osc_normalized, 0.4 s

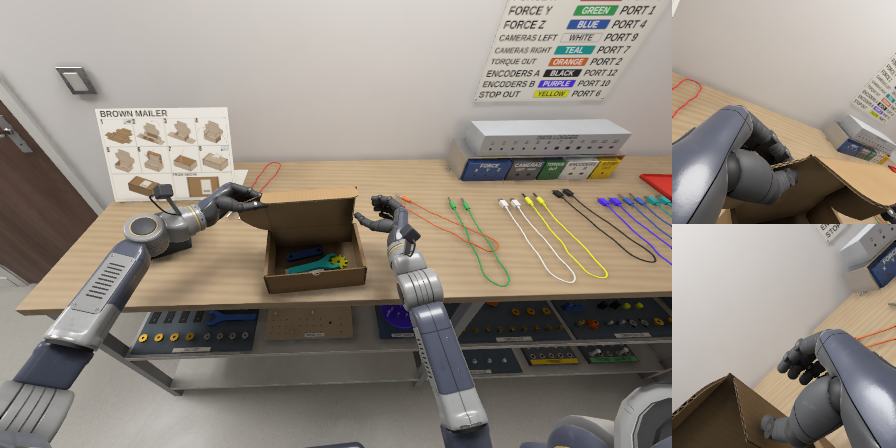R 594 -127 1052, 75 65 -13, 66 -74 11, 49, tips 15 14 124, 21 78 125, 4 79 125, -12 79 122, -27 81 109. L 618 125 1072, 3 -97 -25, -99 0 -12, 0, tips 15 -38 124, 19 -50 124, 4 -51 126, -13 -51 121, -28 -50 109. Base. Head -5 44. Camera 114 -6 1474, 71 -6 -70, -9 -100 0

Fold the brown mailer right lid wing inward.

[0.036, 0.059, 0.010, -0.072, -0.008, 0.377, -0.06, 0.000, 0.000, 0.000, 0.000, 0.000, 0.000, 0.000, 0.000, 0.000, 0.000, 0.000, 0.000, 0.000, 0.000, 0.000, 0.000, 0.000, 0.000, 0.000, 0.000, 0.000, 1.00, 0.000, 0.000, 0.000, 0.000, 0.000, 0.000, 0.000, 0.000, 0.000, 0.000, 0.000, 0.000, 0.000, 0.000, 0.000, 0.000, 0.000, 0.000, 0.000, 0.000]
